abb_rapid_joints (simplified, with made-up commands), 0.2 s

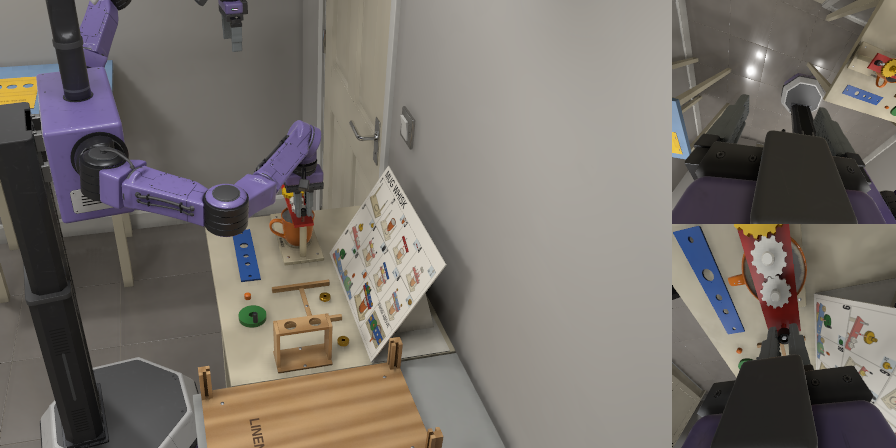R joints 83 45 97 93 -58 -113 1, 542 -202 160, 0 0 -100, 99 -12 0, 17. L joints 151 44 45 84 -9 -123 69, 499 309 433, 0 0 -100, 0 -100 0, 94. Torso joints 828. Base. Camera 35 -1701 1227, 30 76 -57, 93 -35 3
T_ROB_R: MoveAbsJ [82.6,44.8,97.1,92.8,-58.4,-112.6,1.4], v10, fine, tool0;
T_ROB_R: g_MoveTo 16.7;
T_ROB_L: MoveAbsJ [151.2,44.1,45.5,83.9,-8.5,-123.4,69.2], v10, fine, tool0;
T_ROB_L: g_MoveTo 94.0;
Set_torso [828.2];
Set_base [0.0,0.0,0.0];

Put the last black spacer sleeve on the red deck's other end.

T_ROB_R: MoveAbsJ [81.0,44.7,96.6,92.7,-60.9,-110.2,0.1], v80, fine, tool0;
T_ROB_R: g_MoveTo 6.4;
T_ROB_L: MoveAbsJ [151.3,44.1,45.5,84.0,-8.5,-123.5,69.2], v10, fine, tool0;
